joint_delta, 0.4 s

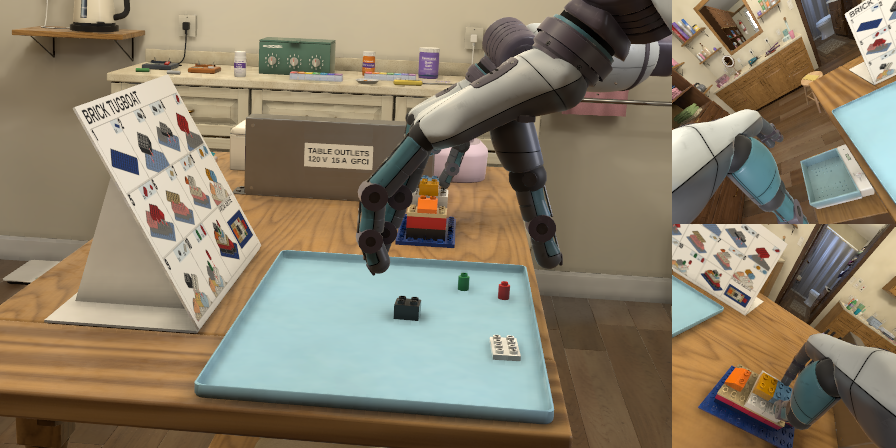R joints 134 73 -96 107 73 -57 33, 773 -408 96, 3 1 -100, 99 12 3, 13, tips 21 36 153, 23 83 154, 9 56 78. L joints 105 98 -51 123 76 -78 46, 581 542 215, 0 0 -100, -94 -33 0, 119, tips 22 14 152, 30 -130 154, 6 -130 154. Torso joints 282. Base. Camera 458 1436 438, 24 -94 -23, -97 -26 4

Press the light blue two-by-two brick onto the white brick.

R522499480498511498497501t500499499i500502500m500500501 L501500501500501499499500 T499 B500500500
